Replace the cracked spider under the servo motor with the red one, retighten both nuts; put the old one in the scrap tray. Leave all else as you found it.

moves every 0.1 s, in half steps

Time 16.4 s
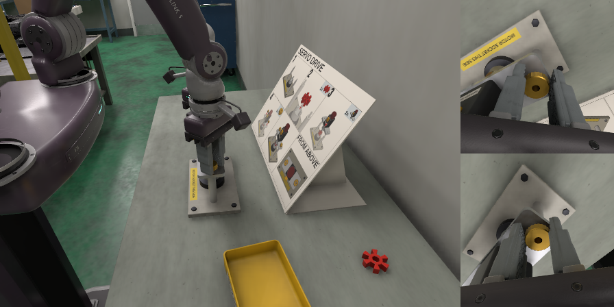C533 R487593381500600500444500417031e453477363 L481594418500600500556500583029e447475424

R498498496500544500509 L504500500500544500509
R494500494500594500500 L504500502500596500500
R492500496500618500500 L504498504500618500500
R490498498500624500500 L502496504500624498500
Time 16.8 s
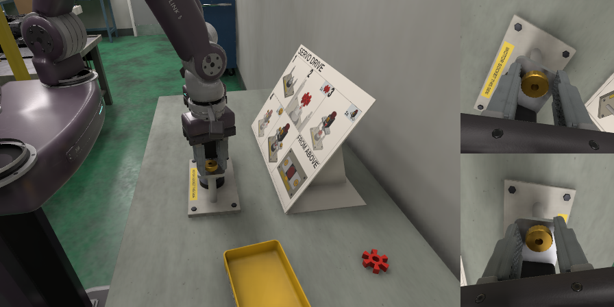C533 R487593380500600500409500459038e453477363 L482594419500600500591500541038e447476424

R490498500498622498500 L504498502498622500500
R492498500498622500500 L504498498498622500500
R494498502500622500500 L504498498500620500500
R494498502500606500462 L504498496500606500462
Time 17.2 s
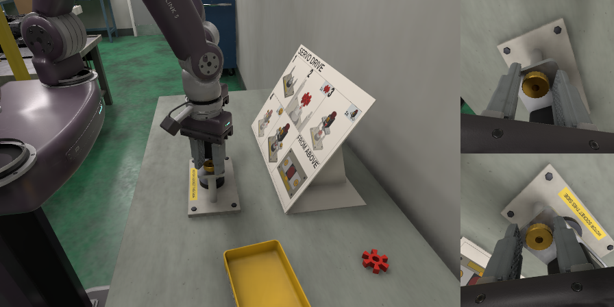C533 R485593381500600500417500555038e452477363 L483594419500600500584500445038e448476425

R496498500500522500500 L500500498500522500500
R500498496500432500500 L494498502500434498500
R504498496500386500500e500500498 L494498502500386498500e504494500
R506498498500378500500 L492498500502376498500
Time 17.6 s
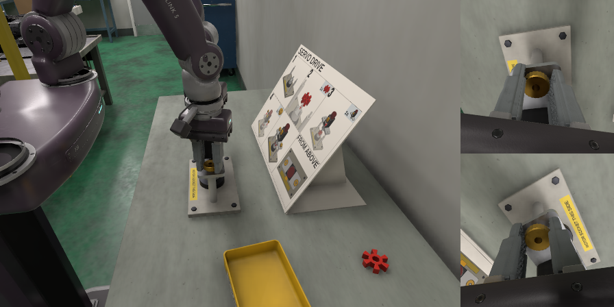C533 R486593380500600500403500523028e452477363 L483594419500600500597500476029e448475425

R506498498500378500500 L492498500502376500500
R506498500500378500500 L494498498500378500500
R504498502500378502500 L494500496500380498500
R504498502500388502500 L496500496500388498500
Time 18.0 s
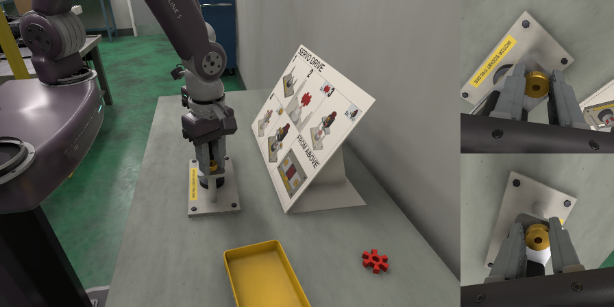C533 R487593381500600500428500431028e452477363 L481594419500600500572500569029e448475424

R502498502500428500500 L498500496500428500500
R500498500500480500515 L500500498500480500515
R498498496500544500509 L502500502500544500509
R496498494500594498500 L502500504500596500500
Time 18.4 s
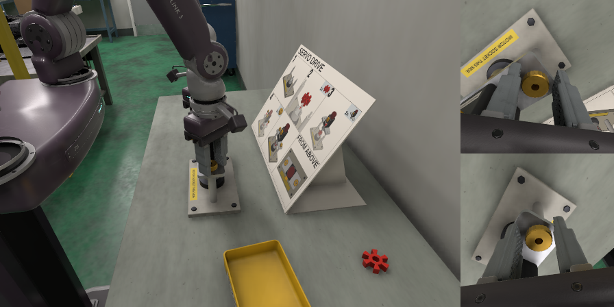C533 R487593381500600500427500432037e453477363 L481594419500600500573500568038e448475424

R492498496498618498500 L502498504500618500500
R490498498498622500500 L502496502500622500500
R490500500500624500500 L504498500498624500500
R492500500500622500500 L506498498498622500500
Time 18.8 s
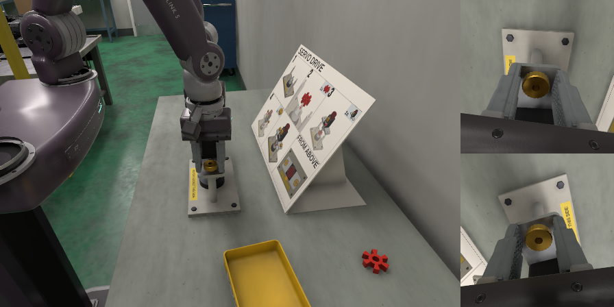C533 R486593380500600500401500515037e452477363 L482594419500600500599500485038e448475424

R492498502500622500500 L506498498500622500500
R494498502500604500462 L504498498500604500462
R496498500500522500500 L498498498500522498500
R502498498500434500500 L494498500500434498500
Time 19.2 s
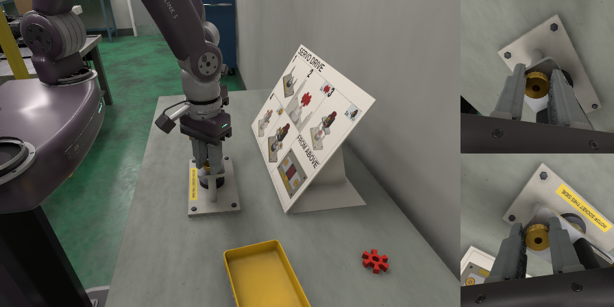C533 R485593381500600500419500559028e451477363 L483594419500600500580500441028e448476424

R504498496500388500500 L492498500500388500500
R506498498500378500500 L492498500500376500500
R506498500500378500500 L492498498500376500500
R506498500502378500500 L492498496502376500500
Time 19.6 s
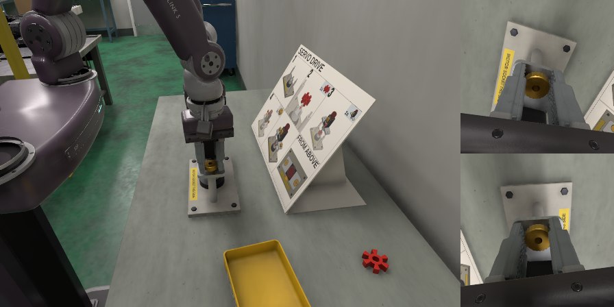C533 R487593380500600500405500468028e452477363 L482594419500600500595500531028e448475425

R504498502502378500500 L494498496502376500500
R504498502500386500500 L496498494500384498500
R502498502500428500500 L498498496500426498500
hold
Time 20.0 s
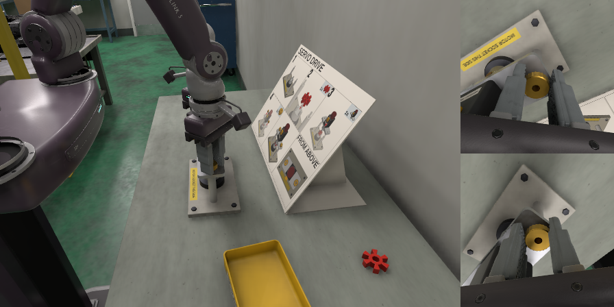C533 R487593381500600500444500417028e453477363 L481594418500600500556500583028e447475424

hold
hold
R498498496500548500514 L502498502500548500515
R496498494500598500510 L504498504500596500510
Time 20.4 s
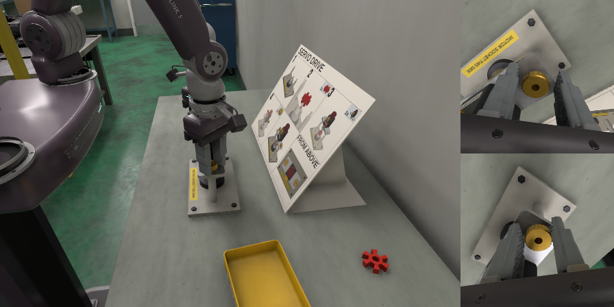C533 R487593381500600500434500424034e453477363 L481593418500600500566500575042e447475424

R494498494498620500500 L504498502500618500500
R490500496498622500500 L504498502500622500500
R488498500498624498500 L504498500498624500500
R490498502500622498500 L504498500498622500500
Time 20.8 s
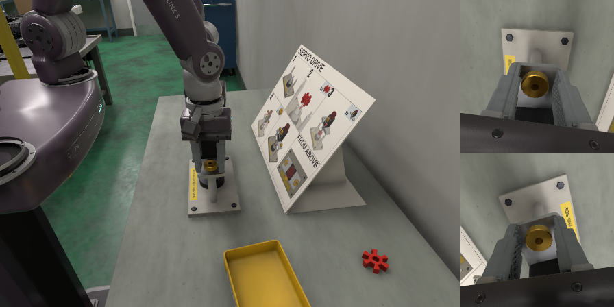C533 R486592380500600500401500515038e452477363 L483593419500600500599500485038e448475425

R492498502500620500500 L504500498500620498500
R494498502500604500462 L504500498500604498462
R498498500500522500500 L500498498500522500500
R502500498500434500500 L496498500500434500500
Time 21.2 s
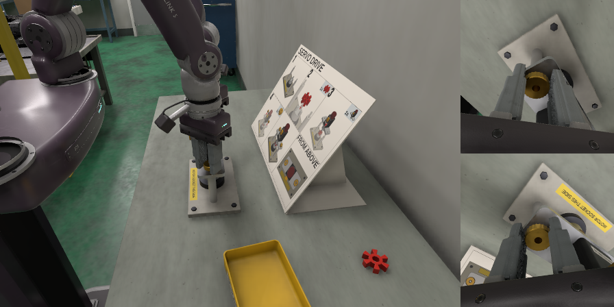C533 R485592381500600500419500559028e451477363 L483594419500600500580500440028e448476424

R504500496500388500500 L494498502500388500500
R506500498500378500500 L492498500500376500500
R506500498500378502500 L492498498502376500500
R506500500500378502500 L494498498502378500500
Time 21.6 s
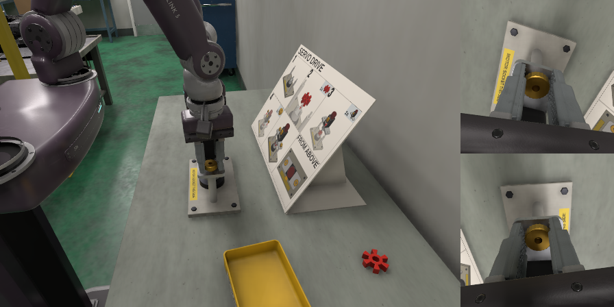C533 R486592380500600500402500479028e452477363 L482594419500600500598500521028e447475425

R504498502500378500500 L494498496500378500500
R504498502500386500500 L496498494500386498500
R502498502500428500500 L498498496500426500500
R500500500500480500514 L500498498500480500515
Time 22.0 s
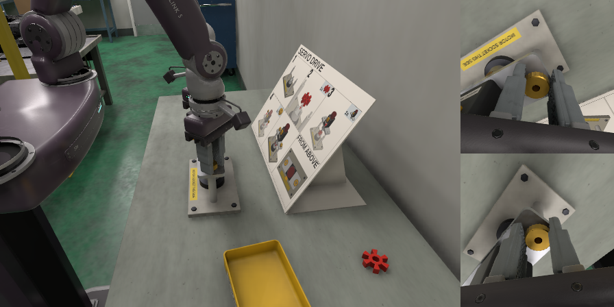C533 R487592381500600500444500417028e452477363 L481594418500600500556500583028e447475424

R498500496500544500510 L502498502500544498510
R496498494500594500500 L504498504500594500500
R492498496500618500500 L502498504500618500500
R490498498500622500500 L502498502500622500500
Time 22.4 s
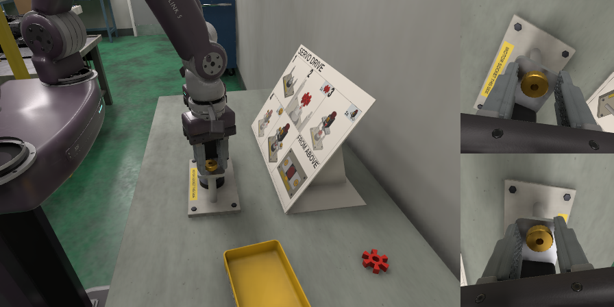C533 R487593380500600500405500470038e452477363 L482593419500600500595500530038e447475424

R490498500498624498500 L504498500500624500500
R490498500498624498500 L504498498500624500500
R492498502500622500500 L504498498498622500500
R494498502500604500462 L504498498498604500462
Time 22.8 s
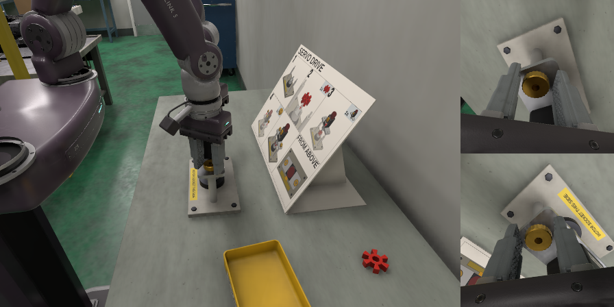C533 R485592381500600500416500555038e451477363 L483593419500600500583500445029e448476424

R498498500500522500500 L500498500500522500500
R502498498500434500500 L496498502502434498500
R504498496500388500500 L494498502502386498500
R506498498500378500500 L492498500500378500500
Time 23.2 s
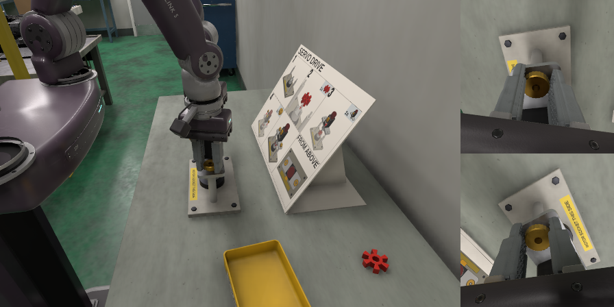C533 R486592380500600500401500512028e452477363 L482593419500600500599500488028e447475424

R506498500500378502500 L492498498500378500500
R506498500500378502500 L494498498500378500500
R504498502502378502500 L494498496500378500500
R504498502502386500500 L496498496502386500500
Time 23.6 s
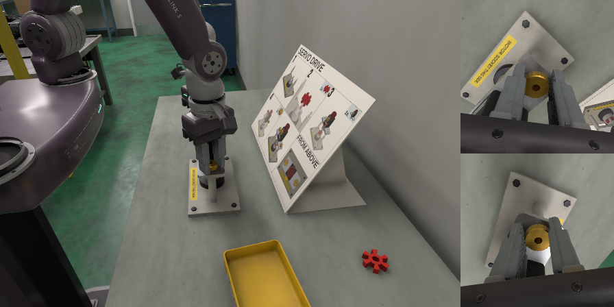C533 R487592381500600500428500431028e452477363 L481593419500600500572500569028e447475424

R502500502500428500500 L498500496500428500500
R500500500500480500515 L500500498500480498515
R498500496500544500510 L502500502500544498510
R496500496498594498500 L502500504500594500500
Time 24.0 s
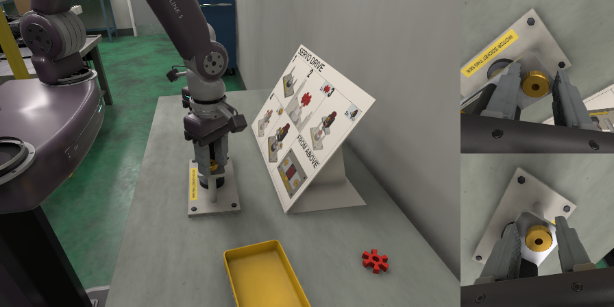C533 R487592381500600500433500425041e453477363 L481593418500600500567500574038e447475424

R492498496498618498500 L504498504500616500500
R488496498500622500500 L502496502500622500500
R490498498500622500500 L502498500500622500500
R492498500500622500500 L504498498500624500500
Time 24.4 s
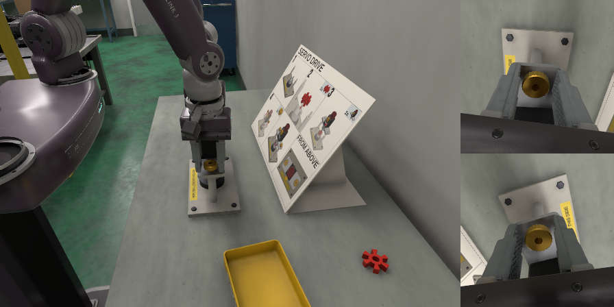C533 R486592380500600500401500514038e452477363 L482593419500600500599500486038e447475425

R492498502498622500500 L506498498500622500500
R494498502498606500462 L504498498500606500462
R498500500500522500500 L500498500500522500500
R500500498502434500500 L496498500500434498500
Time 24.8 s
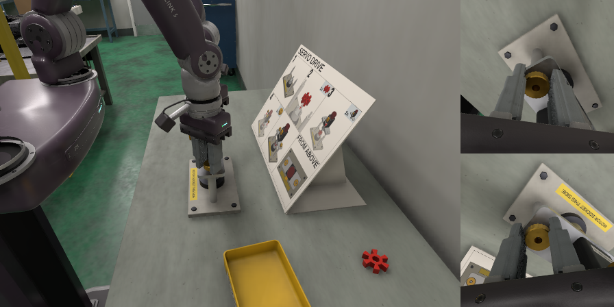C533 R485592381500600500415500553028e451477363 L483593419500600500585500447028e447476424

R504498496502388500500 L494498502500386498500
R506498498500378500500 L492498500500378500500
R506498498500376500500 L492498498500376500500
R506498500500378500500 L494498498500378500500
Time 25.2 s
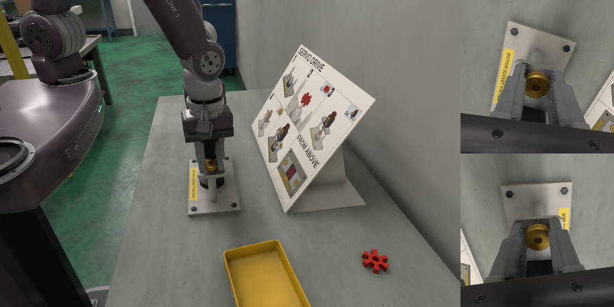C533 R486592380500600500402500478028e452477363 L482593419500600500598500521028e447475425

R504498502500380500500 L494498496502378500500
R504498502500388500500 L496498496502388500500
R502500500500426502500 L498498496500428498500
R500500498500478500515 L500498498500478498515
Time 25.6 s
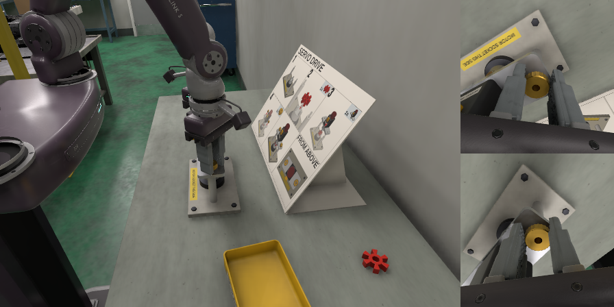C533 R487592381500600500444500417028e452477363 L481593418500600500556500583028e446475424

R498500496500544500509 L502498502500542500510
R496500494500596500500 L504500504500594500500
R492498496498620500500 L504500502500620500500
R490498498498622500500 L502498502500624500500
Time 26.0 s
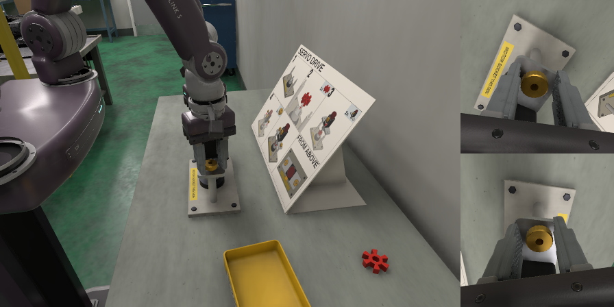C533 R487592380500600500405500470037e452477363 L482593419500600500596500529038e447476424

R490498500498622498500 L502496500498622500500
R492498500500622498500 L504498500498622500500
R492498502500622500500 L506500498500622500500
R494498502500604500462 L504500496500604500462
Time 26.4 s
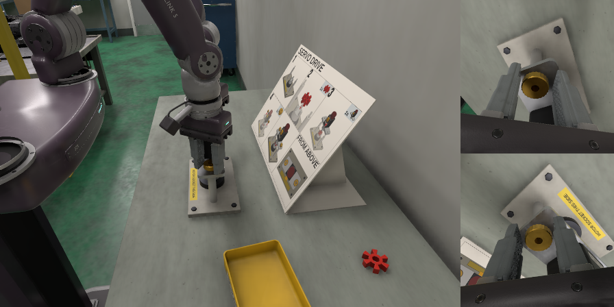C533 R485592381500600500416500555036e451477363 L483593419500600500583500445038e447476425

R498498500500522500500 L498498498500522498500
R502498498500434500500 L494498502500434498500
R504498496500388500500 L494498502500388500500
R506498498500378500500 L492498500500376500500
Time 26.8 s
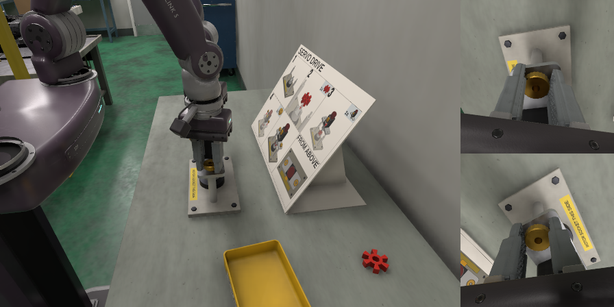C533 R486592380500600500403500524028e452477363 L483593419500600500597500476028e447476425

R506498498500376502500 L492498498502374500500
R506498500500378502500 L494498498502376500500
R504498502502380500500 L494498496500380500500
R504498502502388500500 L496498494500388500500
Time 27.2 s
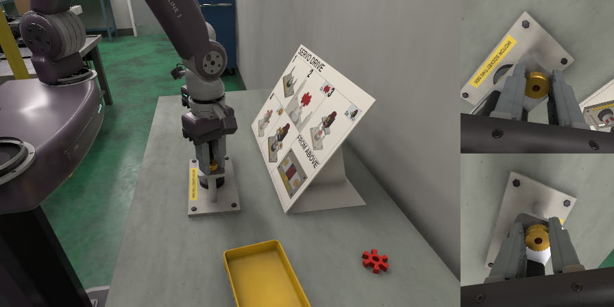C533 R487592381500600500428500431028e452477363 L481593419500600500572500569028e446475424

R502498502500428500500 L498498496500428498500
hold
R500498498500496500500
L500498500500500500500
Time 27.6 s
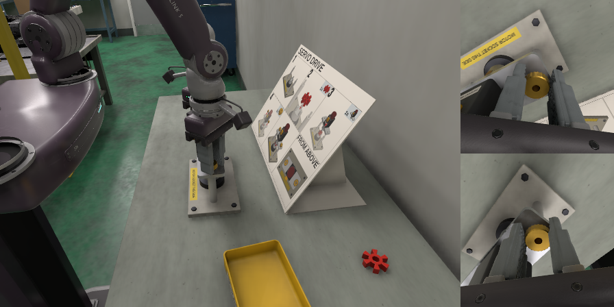C533 R487592381500600500444500417028e453477363 L481593418500600500556500583028e446475424

hold
hold
R498498498500548498514 L502498502500550500514
R496498496500598498510 L506498504500598500510
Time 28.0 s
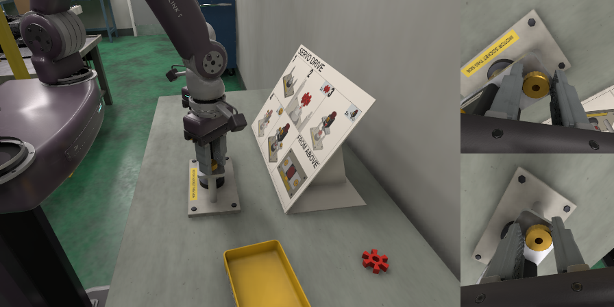C533 R487592381501600500427501432042e452477363 L481593419500600500573500568040e446475424

R492498496498620500500 L506498504500620500500
R490498496498622500500 L504498502498622500500
R490498498500622500500 L502498500498622500500
R490498500500622500500 L504498500500622500500
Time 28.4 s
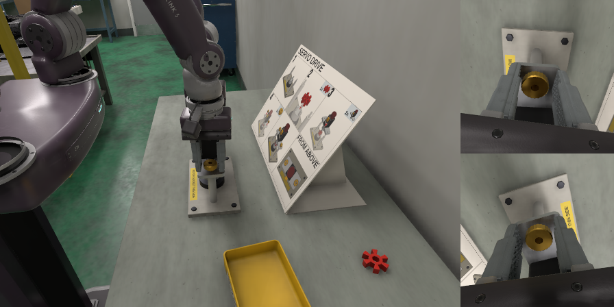C533 R486592380500600500401500514038e452477363 L483593419500600500599500485038e447476425

R492498502498622500500 L504498498500622498500
R494500502498604500462 L502498496500604500462
R498500500500522500500 L498498498500522500500
R502498496502434500500 L496498502500434500500
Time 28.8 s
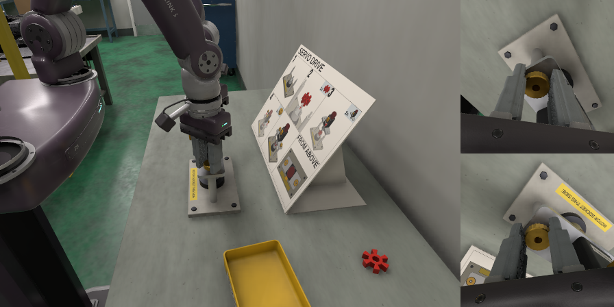C533 R485592381500600500415500553028e451477363 L483593419500600500585500447028e447476424

R504498496502388500500 L494498502500388500500
R506498496500378500500 L492498500500376498500
R506498498500376500500 L494498500502376498500
R506498500500376500500 L494498498502376500500
